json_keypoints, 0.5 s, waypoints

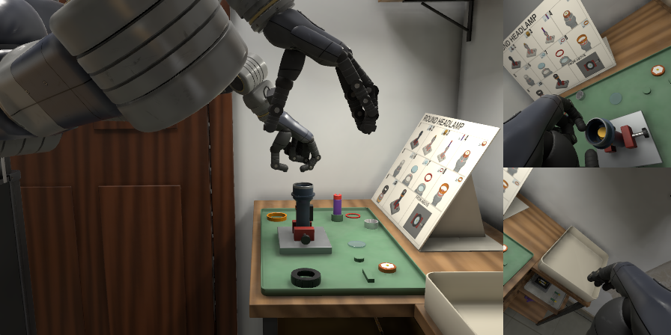R 433 -130 316, 0 0 -100, 100 0 0, 96, tips 15 -12 123, 21 106 124, 4 106 125, -13 107 122, -28 104 102. L 435 272 167, -8 1 -100, -96 -28 7, 15, tips 18 -25 107, 17 -68 108, 6 -44 69, -10 -42 59, -22 -40 54. Base. Camera 357 -712 372, -1 98 -19, 100 1 -2
{"right": {"points": [433.7, -130.0, 435.8, 375.3, -130.1, 316.0, 491.3, -130.1, 315.7], "thumb": [14.9, -12.0, 123.1], "index": [21.1, 105.7, 124.2], "middle": [3.9, 106.3, 125.3], "ring": [-12.5, 106.7, 121.6], "little": [-28.2, 104.4, 102.2]}, "left": {"points": [443.9, 270.8, 286.9, 418.0, 267.2, 168.5, 451.8, 277.2, 166.1], "thumb": [17.9, -25.5, 106.9], "index": [17.1, -68.1, 107.9], "middle": [6.3, -43.6, 69.4], "ring": [-10.2, -41.5, 59.5], "little": [-21.9, -40.4, 53.9]}, "base": [0.0, 0.0, 0.000]}

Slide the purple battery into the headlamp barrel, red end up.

{"right": {"points": [433.1, -131.0, 436.0, 375.1, -130.8, 315.9, 491.1, -130.9, 316.0]}, "left": {"points": [414.1, 269.2, 294.9, 376.5, 266.8, 179.7, 408.7, 276.7, 174.0], "thumb": [17.4, -25.6, 106.9], "index": [17.1, -67.5, 107.9], "middle": [6.3, -43.7, 73.2], "ring": [-10.2, -40.5, 65.1], "little": [-21.0, -39.3, 59.0]}, "base": [-0.4, -0.2, 0.000]}
